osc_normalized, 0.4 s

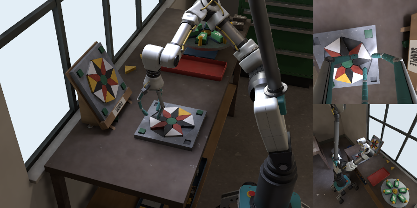R 572 -22 867, 0 0 -100, 70 -71 0, 51, tips 0 -32 199, 28 16 200, -28 16 200. Base. Camera 278 1314 1974, 16 -77 -61, -98 -20 -1

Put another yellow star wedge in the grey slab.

[0.162, -0.560, 0.027, -0.009, -0.005, 0.045, 0.42, 0.000, 0.000, 0.000, 0.000, 0.000, 0.000, 0.000, 0.000, 0.000, 0.000, 0.000, 0.000]
